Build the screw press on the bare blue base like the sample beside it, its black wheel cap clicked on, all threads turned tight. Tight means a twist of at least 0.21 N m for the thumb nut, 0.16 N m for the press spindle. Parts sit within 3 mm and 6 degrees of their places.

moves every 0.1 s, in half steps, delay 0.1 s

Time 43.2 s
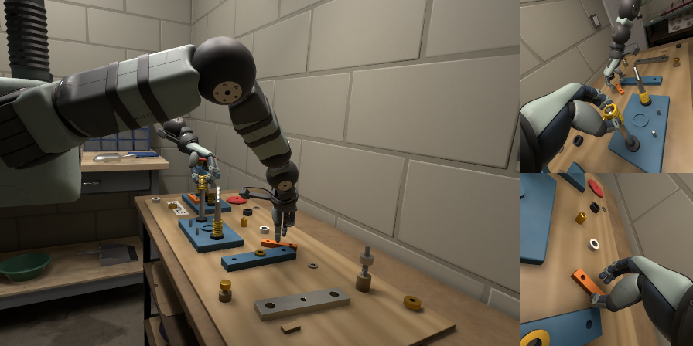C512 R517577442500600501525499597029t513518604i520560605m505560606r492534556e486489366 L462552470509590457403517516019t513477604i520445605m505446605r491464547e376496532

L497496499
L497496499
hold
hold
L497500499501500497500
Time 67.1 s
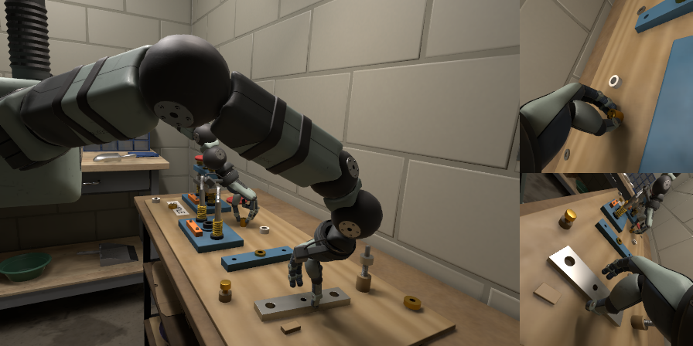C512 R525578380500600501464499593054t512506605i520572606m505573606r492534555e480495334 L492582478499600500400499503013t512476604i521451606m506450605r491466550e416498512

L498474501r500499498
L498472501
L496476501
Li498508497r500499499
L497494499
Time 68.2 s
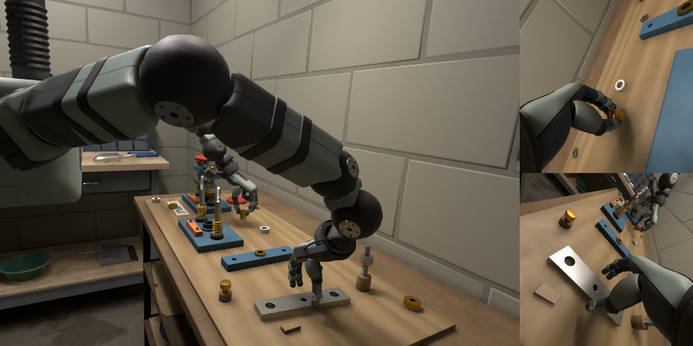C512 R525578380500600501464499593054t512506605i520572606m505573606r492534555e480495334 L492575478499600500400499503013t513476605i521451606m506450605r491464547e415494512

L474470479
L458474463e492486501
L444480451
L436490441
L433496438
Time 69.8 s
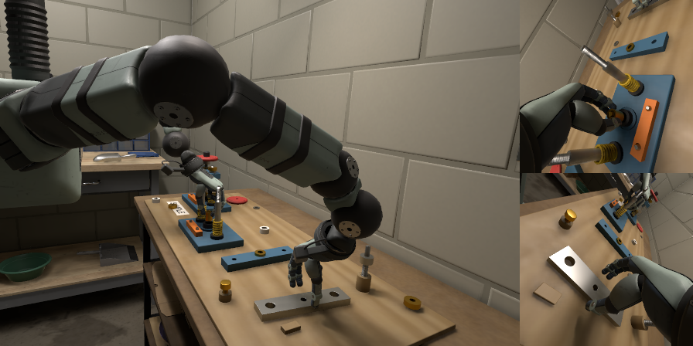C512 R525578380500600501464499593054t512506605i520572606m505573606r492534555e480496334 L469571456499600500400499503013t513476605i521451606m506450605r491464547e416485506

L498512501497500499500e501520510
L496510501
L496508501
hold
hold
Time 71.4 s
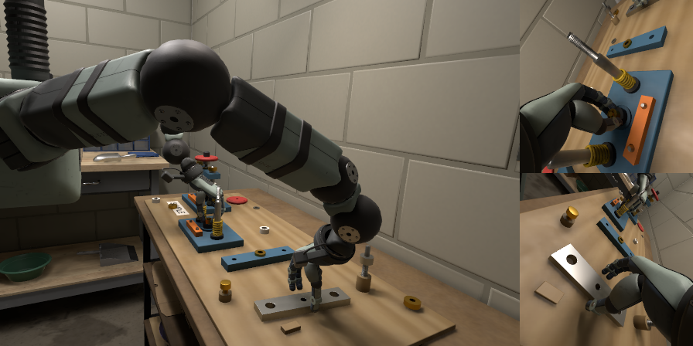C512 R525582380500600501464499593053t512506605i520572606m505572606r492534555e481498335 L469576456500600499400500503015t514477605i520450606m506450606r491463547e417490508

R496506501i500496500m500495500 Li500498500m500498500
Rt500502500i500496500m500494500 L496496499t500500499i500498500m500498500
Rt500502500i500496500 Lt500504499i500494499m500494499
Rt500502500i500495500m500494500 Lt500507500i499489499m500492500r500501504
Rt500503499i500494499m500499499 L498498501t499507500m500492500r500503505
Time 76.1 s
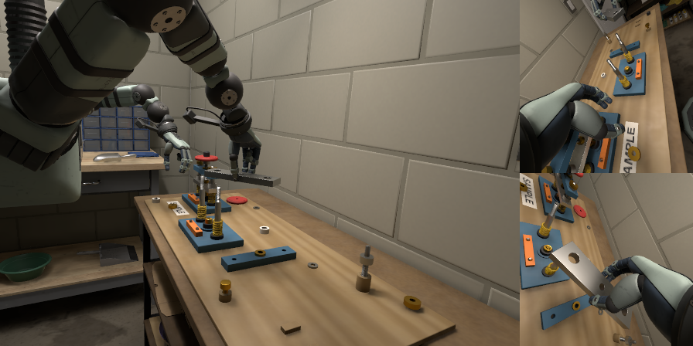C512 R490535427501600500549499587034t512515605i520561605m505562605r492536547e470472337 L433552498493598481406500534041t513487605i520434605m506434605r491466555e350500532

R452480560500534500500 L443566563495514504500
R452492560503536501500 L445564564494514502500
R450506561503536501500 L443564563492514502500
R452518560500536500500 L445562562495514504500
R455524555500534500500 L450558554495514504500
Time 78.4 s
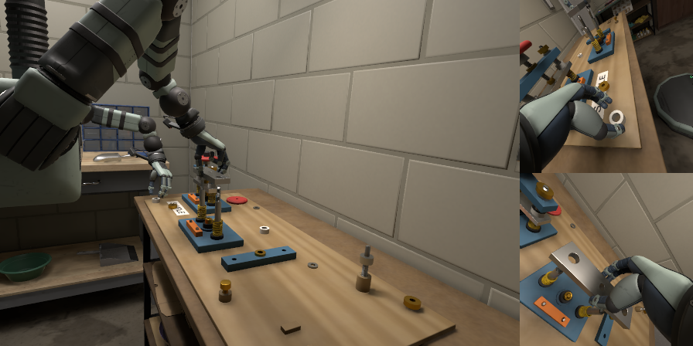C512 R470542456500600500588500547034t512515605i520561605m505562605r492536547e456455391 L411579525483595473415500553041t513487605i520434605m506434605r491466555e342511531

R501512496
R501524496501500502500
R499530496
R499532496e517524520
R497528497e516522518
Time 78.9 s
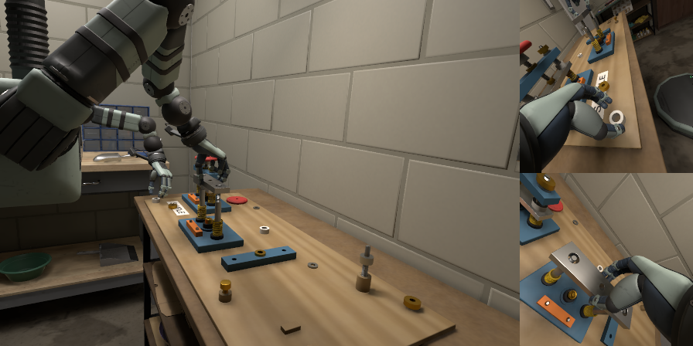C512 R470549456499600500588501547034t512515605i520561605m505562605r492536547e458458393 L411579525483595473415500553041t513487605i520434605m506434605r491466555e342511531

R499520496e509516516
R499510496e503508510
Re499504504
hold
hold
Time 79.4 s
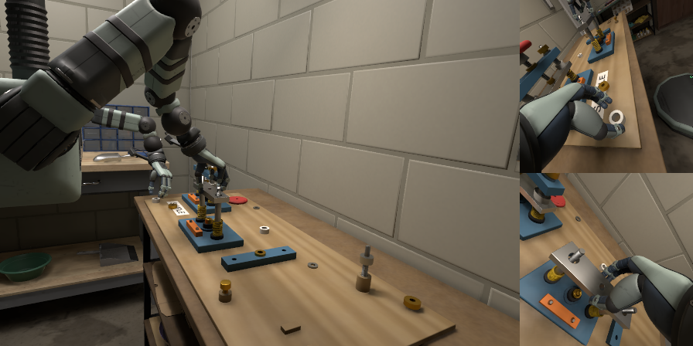C512 R470554456499600500588501547034t512515605i520561605m505562605r492536547e460461396 L411580525483595473415500553041t513487605i520434605m506434605r491466555e342511531

hold
R499496498502500499500
R499498498
R499502496
R499504496
R499502496
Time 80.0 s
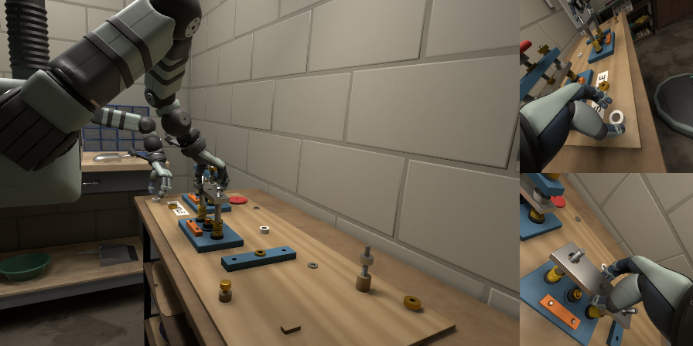C512 R470554456499600501588501547034t512515605i520561605m505562605r492536547e461462397 L411579525483595473415500553041t513487605i520434605m506434605r491466555e342511531

R499500498
hold
hold
hold
R499502496
R499512496
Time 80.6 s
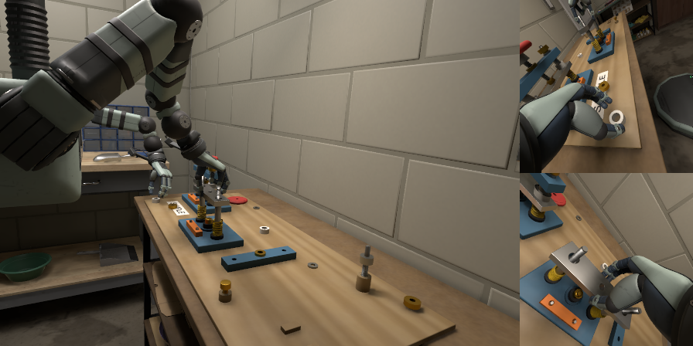C512 R470556456499600501588501547034t512515605i520561605m505562605r492536547e461463397 L411579525483595473415500553041t513487605i520434605m506434605r491466555e342511531

R497524497
R497530497
R499530496
R499526498
R499518496
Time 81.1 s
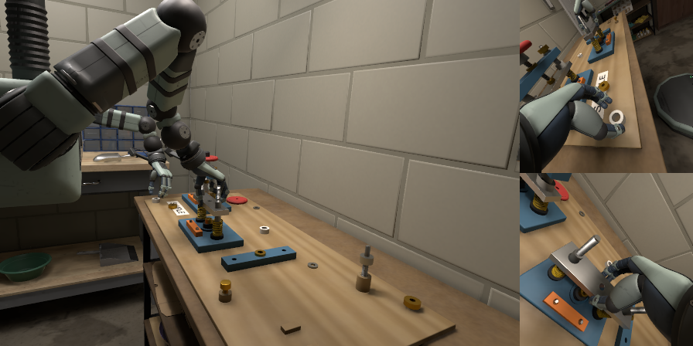C512 R470563456499600501588501547034t512515605i520561605m505562605r492536547e462467401 L411580525483595473415500553041t513487605i520434605m506434605r491466555e342511531

R499508496
R499500496
hold
hold
R499498498t503528491i499485496m499487496 L497512499
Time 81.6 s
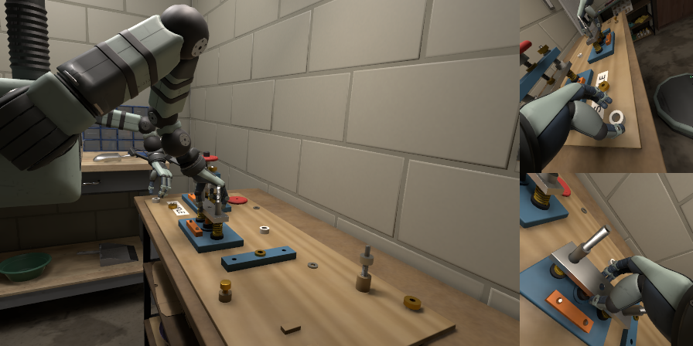C512 R470566456499600501589501547034t512515605i520561605m505562605r492536547e463469403 L411579525483595473415500553041t513487605i520434605m506434605r491466555e342511531

R499496498t501510498i500495499m500495499 L497524497t500497500i500502500m500502500
Rt500499500i500501500m501500500 L499524496t500493500i500505500m500505500
Rm500501500 L499514498i500505500m500505500
R499494496i500501500 L499506498t500495500i500505500m500505500
Rt500501500i500501500m500501500 Lt500495500i500506500m500505500
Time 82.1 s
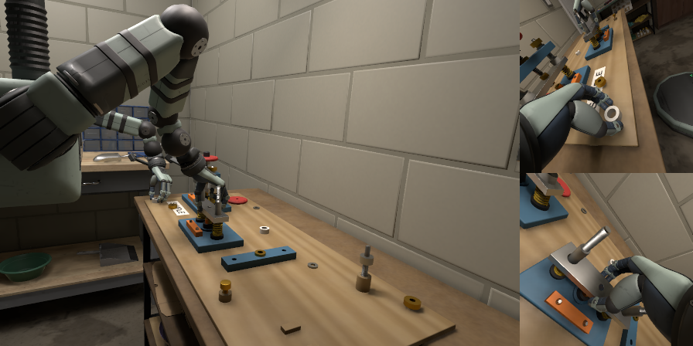C512 R470566456499600501589500547038t512512605i520563605m505563605r492536547e463469403 L410584525483595473415500553031t513482605i520438605m506438605r491466555e343511531

Rt500498500i500503500m500503500 L497500497502498499500t500496500i500506500m499505500
Rt500494500i499507500m500507500r500499503 Lt500495500i500506500m499506500
R497498499t501492500i500509500m500509500r500499504 L497500499500500500500t500500499i500501500m500506500
Ri500508500m500508500r500500506 Lt500501500m500506500
Rt500498500i500504500m500504500r500499505 Lt500497499i500503499m500502499
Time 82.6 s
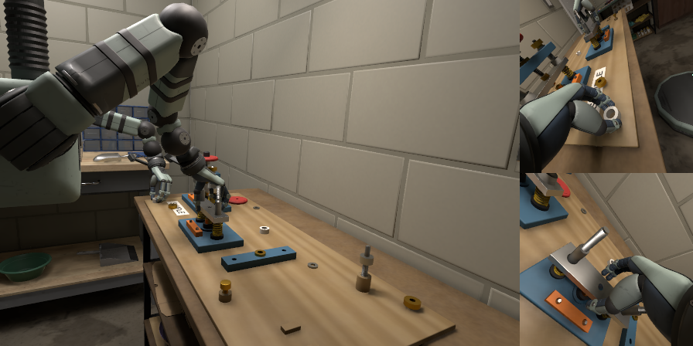C512 R470566456499600501589501547054t513505605i520572606m505572605r492535551e463468403 L411584525484595473415501553023t513479605i520444606m506443606r491466555e343511531

Ri500501500m500501500r500499504 Lt500492498i499505499m499503498
Rt500501500i500499500m500499500r500499503 Lt501487497i499507499m499505498r500500497
L497494499t501487497i499506498
L497484499i499506498m500506498
L499474496r500500498
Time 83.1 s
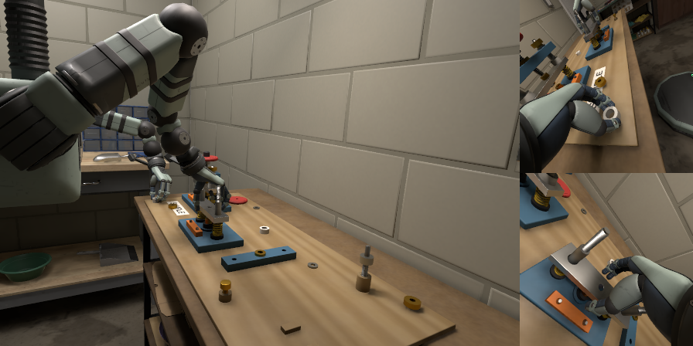C512 R470566456499600501588501547055t513506605i520573606m505573605r492534555e463468403 L410584525484595473415500553019t512476604i520446605m505443605r491466552e342511531

L501472496r500500498
L501476496r500500498
hold
Lr500499498
hold
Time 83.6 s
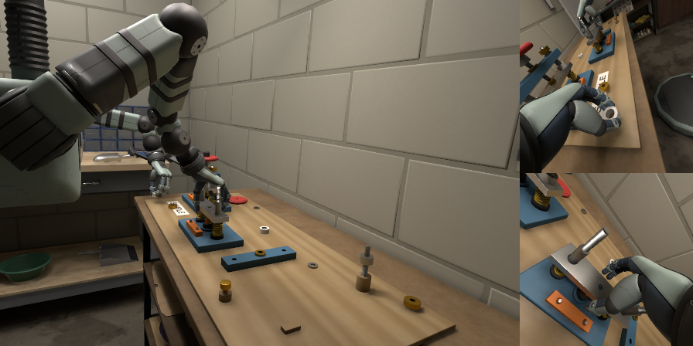C512 R470566456499600501589501547054t513506605i520573606m505573605r492534555e463468403 L410579525484595473415500553019t512477604i520446605m505443605r491465549e341511530

hold
R500488494 L505492490r500499498
R501474491500498500500 L515484480
R505454482500494500500 L531472465
R506438468500488500500t500501500i500499500m500498500 L543464452
R510422455500482500500t500504500i500495500m500495500 L552454441
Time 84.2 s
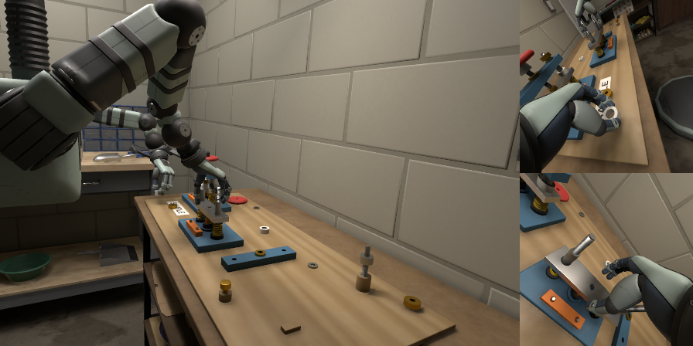C512 R471559454499600501587501549054t513506605i520573606m505573605r492534555e462465398 L415575520484595473415500553019t512477604i520446605m505443605r491464547e342510531

R512414446500478500500t500508500i500492500m500492500 L560448432e533484510
R514412441500476500500t500510500i500494500m500495500 L562446427e539480510
R515416436500476500500t500504500i500495500m500495500 L562448427
R516434434500474500500t500503500i500496500m500496500e509508368 L564446431
R517456431500472500500i500498500m500498500 L564446431
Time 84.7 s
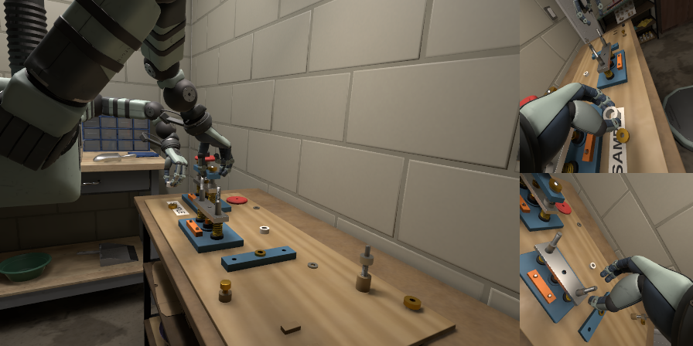C512 R474536437499600501573500568037t513514605i520564606m505564606r492534555e463456361 L432561501483595474415500553019t512477604i520446605m505443605r491464547e355502533

R521490428500470500500t500507499i500496499m500496499r500500499 L563448429
R521520424500470500500t500502500i500499500m500499500r500501500 L563446429
R521546422499468498500r500500501 L563446429499500498500
R520560420499468498500r500500501 L564448431
R519566418500468500500 L562452431
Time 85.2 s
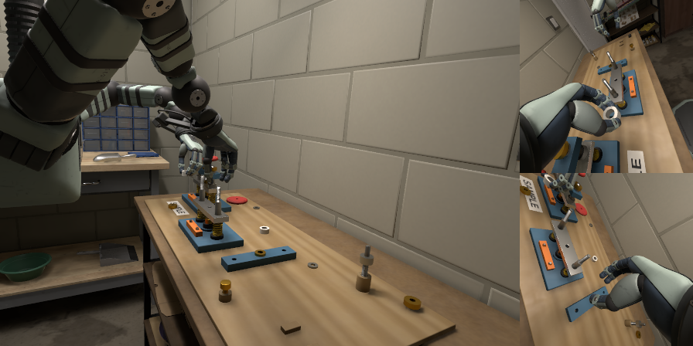C512 R480542418500600501551500586032t513517605i520562606m505562605r492534556e468474331 L449547483484595474415500553019t512477604i520446605m505443605r491464547e372492531

R519568418500466500500 L557458435
R520568420499466498500 L546474447
R520568420499466498500 L535488459
R518568420499466498500 L520502477
R519566422499466498500 L508510491
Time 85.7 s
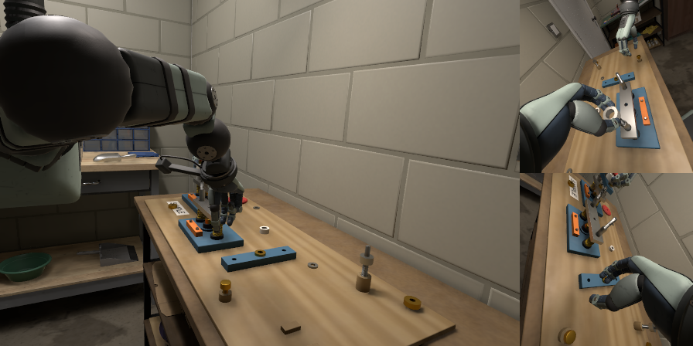C512 R485559399500600501526499596032t513517605i520562606m505562605r492534556e463499312 L460541470484595474415500553019t512477604i520446605m505443605r491464547e385486527

R517560429499470498500
R514550441499474498500 L498502501
R509536457499482498500
R504522473499488498500
R500510487
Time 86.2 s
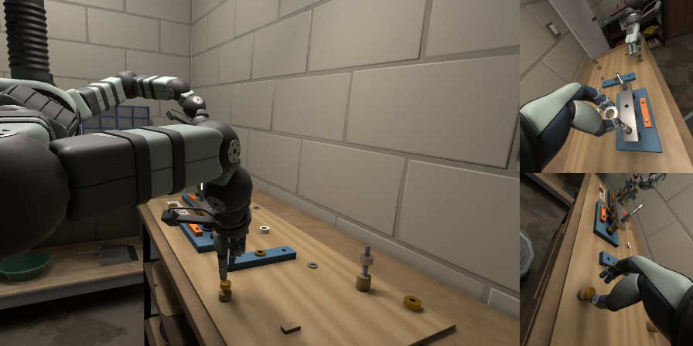C512 R489572384500600502504498600032t513517605i520562606m505562605r492534556e454518304 L461543470484595474415500553019t512477604i520446605m505443605r491464547e387487526

R499502496498498501500
hold
hold
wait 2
R498496501 L496500501
R497496503 L495500504
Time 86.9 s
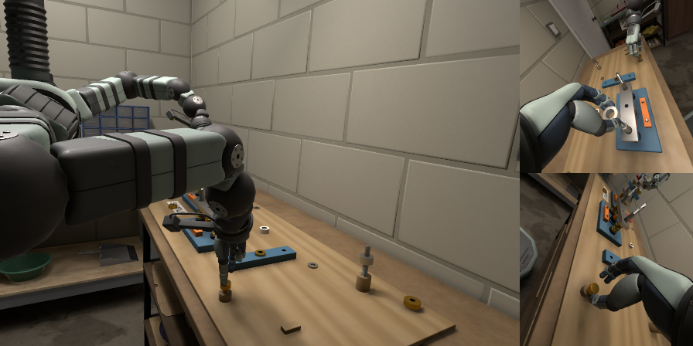C512 R489573383500600501502499600032t513517605i520562606m505562605r492534556e454519303 L461543470484595474415500553019t512477604i520446605m505443605r491464547e387487526

hold
hold
hold
L497504499502500499500
L496510499e505510503
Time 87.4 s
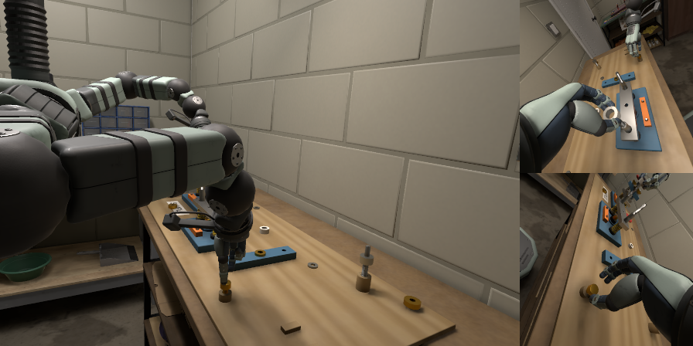C512 R489573383500600501502499600032t513517605i520562606m505562605r492534556e454518304 L461543470484595474415500553019t512477604i520446605m505443605r491464547e386487526

L496524499502500499500
L497538499
L497546499502500499500
L498544501
L496534501
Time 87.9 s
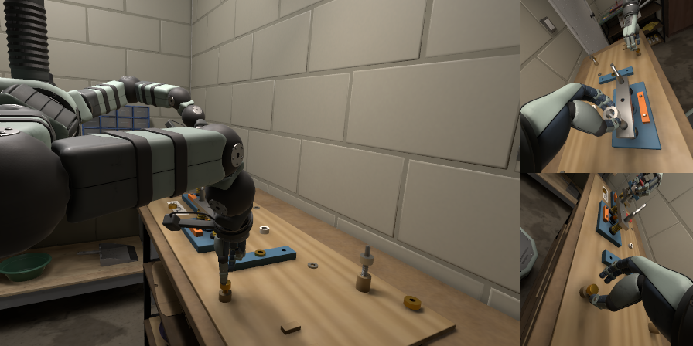C512 R489573383500600501502499600032t513517605i520562606m505562605r492534556e454518304 L461552470484596476415499553019t512477604i520446605m505443605r491464547e388490527

L496522499
L496514501
L498510501
L498504501
hold
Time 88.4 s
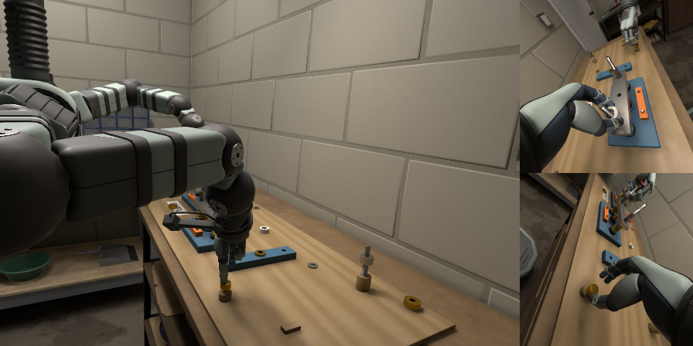C512 R489573383500600501502499600032t513517605i520562606m505562605r492534556e454518304 L461557470484596476415499553019t512477604i520446605m505443605r491464547e389493528

hold
L498510501
L498522501
L498530501
L498528501t502489497i499507498
L496520499
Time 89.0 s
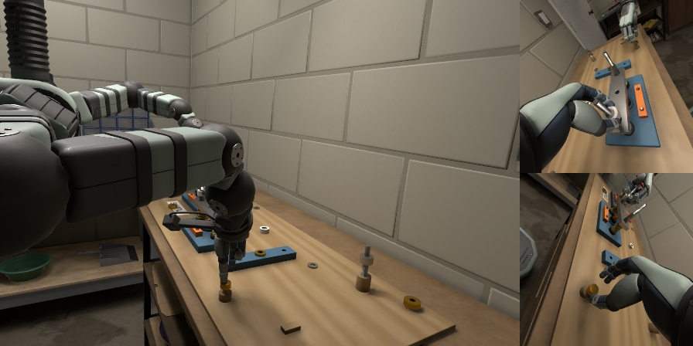C512 R489573383500600501502499600032t513517605i520562606m505562605r492534556e454518304 L461561470484596476415499553019t512477604i520446605m505443605r491464547e390495528

L496510499
hold
hold
hold
R498512501 Lt501494499i500503499m500502499
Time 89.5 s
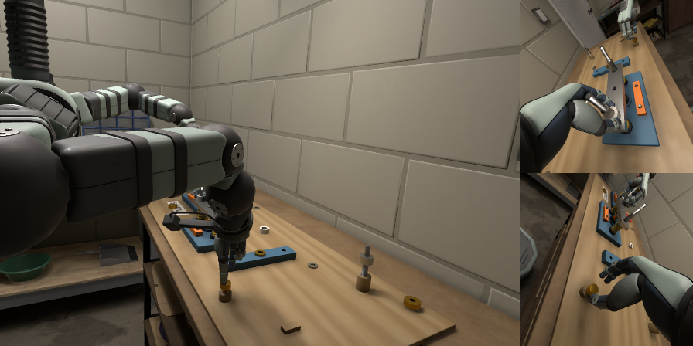C512 R489573383500600501502499600032t513517605i520562606m505562605r492534556e454518304 L461564470484596476415499553019t513477604i520446605m505443605r491464547e390496528

R498524501499500498500t500503500i500497500m500498500 L498498501t499500500i500501500m500501500
R498526501t500506500i500494500m500495500 L498496501t500501500i500499500m500499500
R497516499i500494500m500495500 L496494501
R497506499t500505500i500494500m500494500 Lt500501500i500499500m500499500
Rt500505500i500494500m500494500 L496496501i500499500m500499500
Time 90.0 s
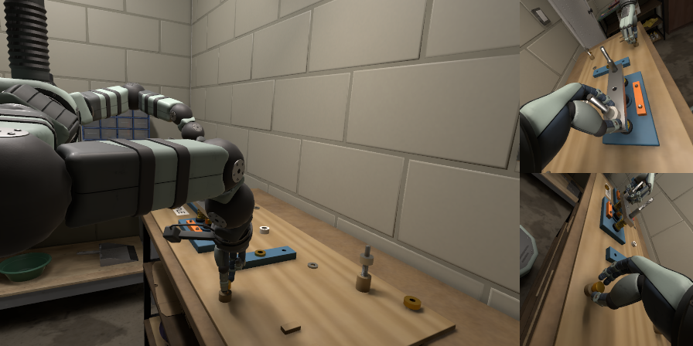C512 R489578383501600501502499600020t513523605i520555606m505556606r492534556e454518304 L461563470484596476415499553023t513478605i520444605m505441605r491464547e390496528

Rt500505500i500494500m500494500 Lt500505500i500495500m500495500
Rt500505500i500494500m500494500 Lt500508500i500491500m500491500r500501504
Rt500500499i500499499 Lt500508500i500491500
Rt500506498i499497499m500498499r500500499 Lm500497500r500500505
Rt501512497i499495498m500497498r500500498 Lr500501505
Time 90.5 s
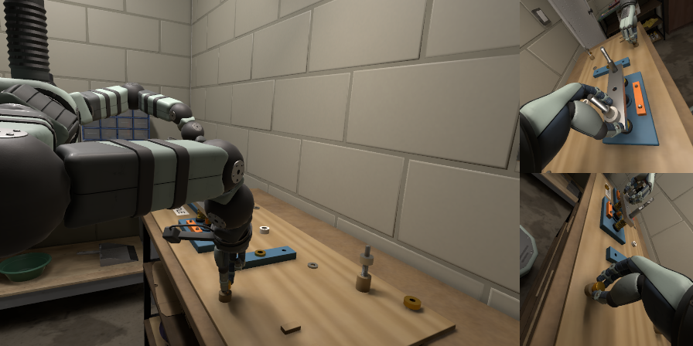C512 R489578383501600501502499600015t512524605i520551606m505551606r492534556e454518304 L461563470484596476415499553039t513486605i520435605m505433605r491465550e390496528

Rt501515496i499494498m500496497r500500497 L497498499
R498496501t501513496m500495497 Lr500501503
R498490501i499493498r500500498
R498482501r500500498
R496474499r500500498
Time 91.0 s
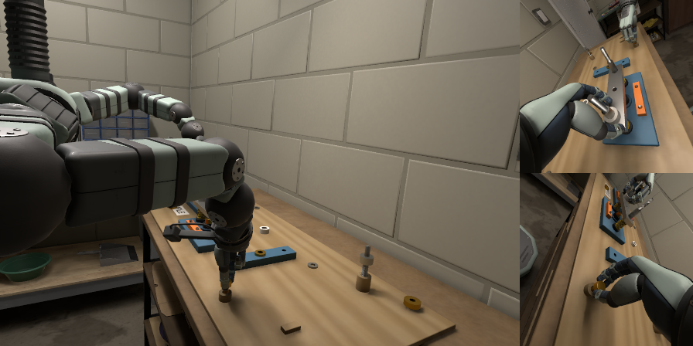C512 R489577383501600501502499600012t513526604i521551606m505551605r492534552e455518304 L461563470484596476415499553041t513488605i520434605m505433605r491466555e390495528

R496474499
R498478501r500500498
R498486501
R498492501
Rt502512497r500501498
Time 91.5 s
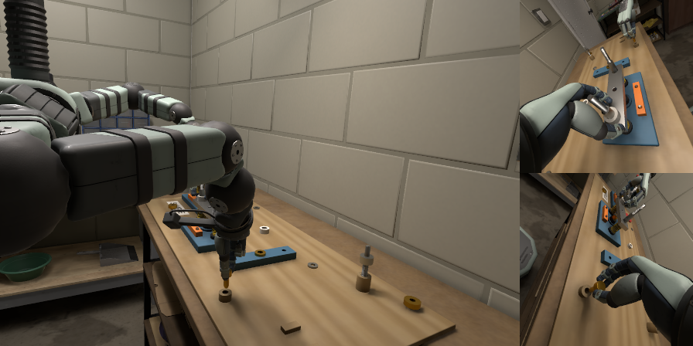C512 R489572383501600501502499600012t512526604i521551606m505551605r492534550e454518304 L461563470484596476415499553041t513488605i520434605m505433605r491466556e390495528

hold
hold
R495490510500504500500 L498488501
R490480522502510499500r500501499 L501476502
R486464540502516499500 L511470509499496498500
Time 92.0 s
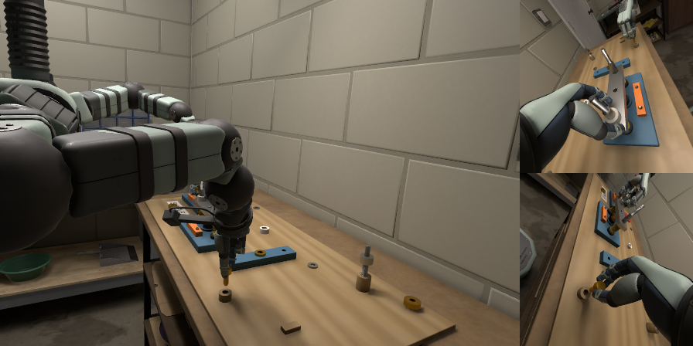C512 R489570385501600501506499600012t513526605i521551606m505551605r492535548e455517304 L461561470484596476415500553041t513488605i520434605m505433605r491466556e389494528

R482452554500522500500 L524472515502492499500e509494495
R479438570498528501500 L542482526504490499500
R476430581500534500500 L557498534503488497500
R474426588500536500500e547384565 L558516536503486497500
R472426587501536502500e538380584 L548526531504488499500
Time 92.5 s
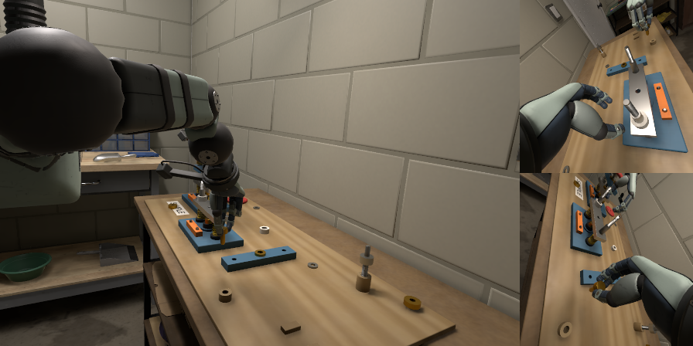C512 R485557401501600500528499596012t513526605i521551606m505551605r492536547e462501310 L472558476488596476411500545041t513488605i520434605m505433605r491466556e393493526

R472426587503536501500 L532526521502492499500
R473424585502536499500 L516520511501494497500
R471426585502536499500 L504510505
R472432587500538500500
R472452589501538502500 L497498499500500500500
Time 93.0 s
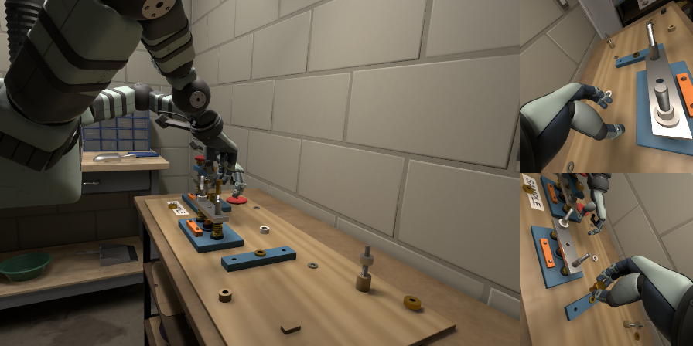C512 R478538424501600500557499582012t513526605i521551606m505551605r492536547e467469336 L478563480490597477408500540041t513488605i520434605m505433605r491466556e398496524

R472474589501538502500
R472504589502538499500
R474528588502538499500e477480655
R476552580500532500500e485506646
R479568564500526500500
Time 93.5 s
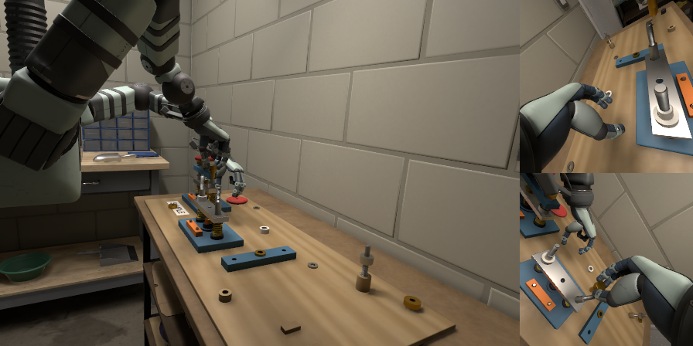C512 R472537447500600500582500558012t513526605i521551606m505551605r492536547e459453373 L478563480490597477408500540041t513488605i520434605m505433605r491466556e398496524

R487572542502518499500
R493566523502512499500
R496552506
R497536499
R499518496
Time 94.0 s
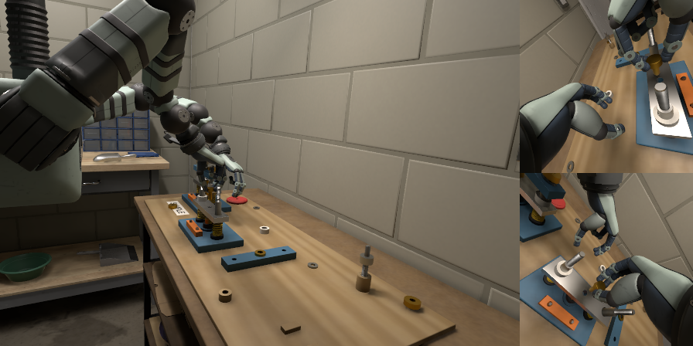C512 R470554456500600500588500548012t513526605i521551606m505551605r492536547e458460398 L478563480490597477408500540041t513488605i520434605m505433605r491466556e398496524

hold
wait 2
Ri498492497m500495498
hold
R501500496 L501500496
hold
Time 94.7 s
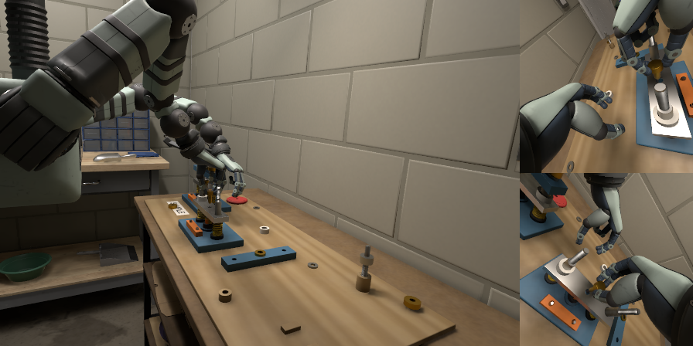C512 R470555456500600500588500548012t513526605i521551605m505551605r492536547e458461398 L478563480490597477408500540041t513488605i520434605m505433605r491466556e398496524

L501498496
R499498496
hold
R499498496
R499502496
R499506496498500501500
